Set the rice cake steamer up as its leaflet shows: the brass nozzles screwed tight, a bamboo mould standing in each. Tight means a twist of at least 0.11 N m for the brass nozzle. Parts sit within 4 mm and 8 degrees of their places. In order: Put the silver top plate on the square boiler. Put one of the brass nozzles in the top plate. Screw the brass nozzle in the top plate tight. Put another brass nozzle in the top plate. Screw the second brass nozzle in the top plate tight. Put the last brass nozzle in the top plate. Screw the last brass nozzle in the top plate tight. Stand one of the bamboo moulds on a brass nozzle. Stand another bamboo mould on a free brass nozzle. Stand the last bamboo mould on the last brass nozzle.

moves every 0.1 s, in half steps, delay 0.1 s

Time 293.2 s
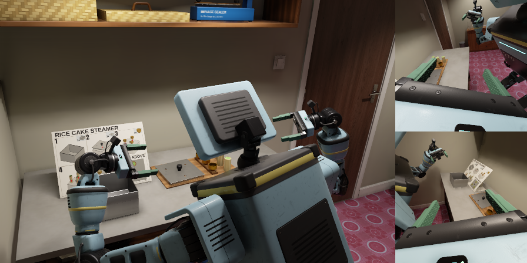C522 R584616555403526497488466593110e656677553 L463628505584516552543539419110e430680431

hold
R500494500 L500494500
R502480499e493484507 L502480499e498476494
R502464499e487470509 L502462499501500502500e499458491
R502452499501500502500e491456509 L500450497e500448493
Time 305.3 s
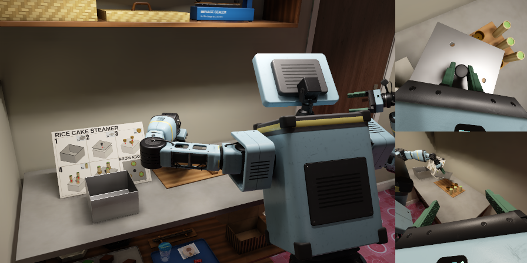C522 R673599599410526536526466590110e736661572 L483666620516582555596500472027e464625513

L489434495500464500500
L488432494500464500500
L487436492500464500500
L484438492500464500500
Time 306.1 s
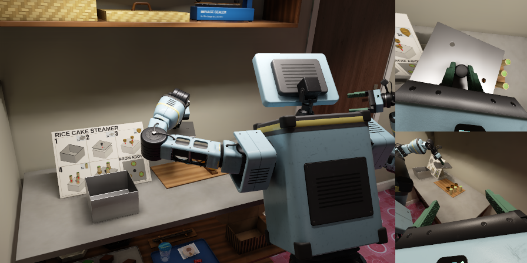C522 R673599599410526536526466590110e736661572 L476638616485582555596500527027e464617515

L468448476500464500500
L462456471500464500500
L456468462500464500500
L451480459500464500500
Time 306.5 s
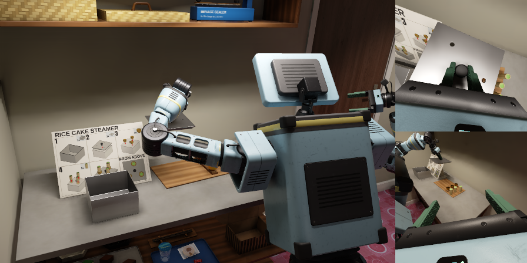C522 R673599599410526536526466590110e736661572 L470628612472582550587500550027e465614517

L450496457500466500500
L450506457500466500500e497504475
L452514456500464500500e498502472
L452518456500464503500
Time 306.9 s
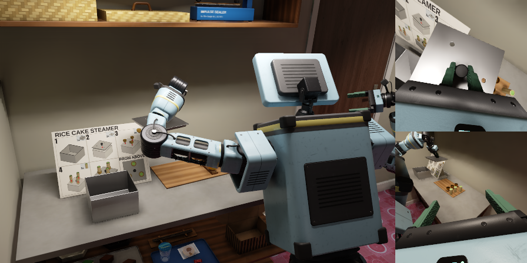C522 R673599599410526536526466590110e736661572 L458626602458582539567500574027e464614513

L454524459498464501500
L457528460500464500500
L457532460500464500500
L458532461500464500500
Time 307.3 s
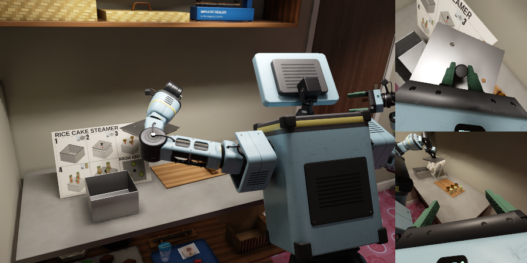C522 R673599599410526536526466590110e736661572 L447632593449582525544500590027e464616508

L461532462500464500500
L462534461498464501500
L463536462498466501500
L463538462500466500500
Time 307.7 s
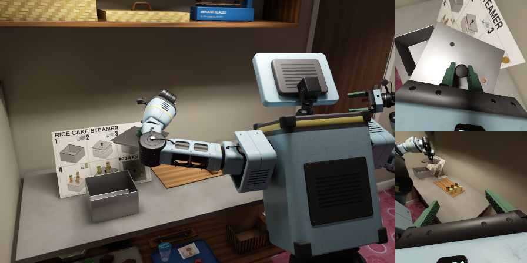C522 R673599599410526536526466590110e736661572 L438640584444582510517500598027e464619505

L465538464500464500500
L465538464500464500500
L466538466500464500500
L468538466500464500500
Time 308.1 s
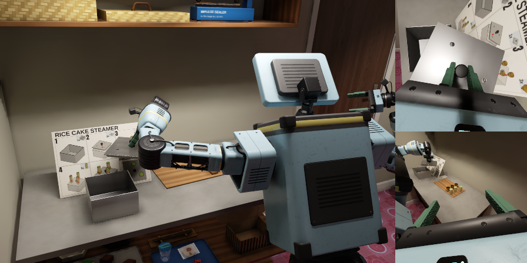C522 R673599599410526536526466590110e736661572 L430649576443582494490500599027e463621504

L468540466498466501500
L468542466498466501500
L470542468501464502500
L471540469501466502500
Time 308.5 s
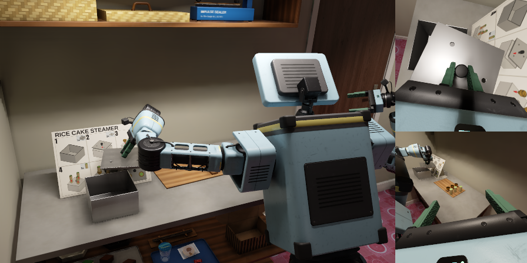C522 R673599599410526536526466590110e736661572 L422659568447582478463501593027e463623504

L476534473500476500500
L481524479500486500500
L490512490500492500500
hold
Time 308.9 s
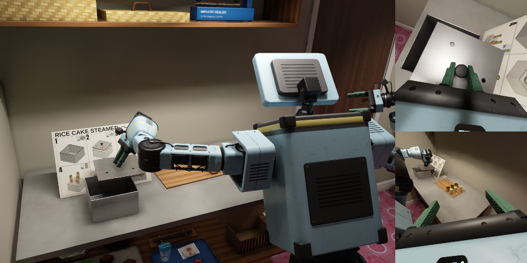C522 R673599599410526536526466590110e736661572 L416667563452582469446500584027e463624505

L503496500
L502496499498502501500
hold
L500498497
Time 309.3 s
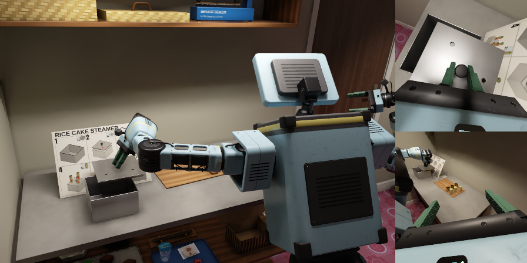C522 R673599599410526536526466590110e736661572 L416667562452582468445500583027e463624505

L495500476
L491502450
L487504433503498500500
L487506430
